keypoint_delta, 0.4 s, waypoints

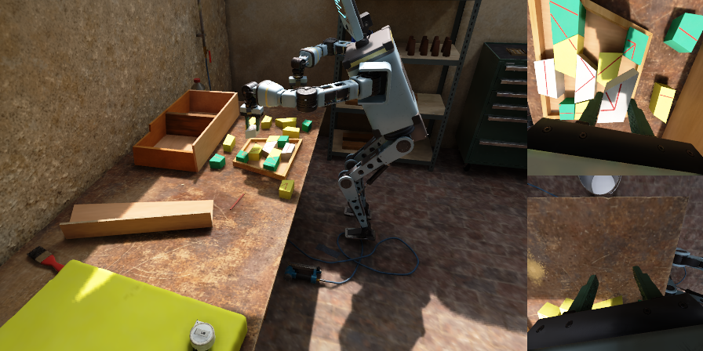R 192 876 2200, 0 100 0, 100 0 -4, 61. L -86 842 1683, 0 100 0, -94 0 35, 43. Base. Camera 1007, -2 56 83, 100 3 0

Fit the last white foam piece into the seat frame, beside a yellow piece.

R500500500501500500500500499 L501500500503500499494501501 B513466501
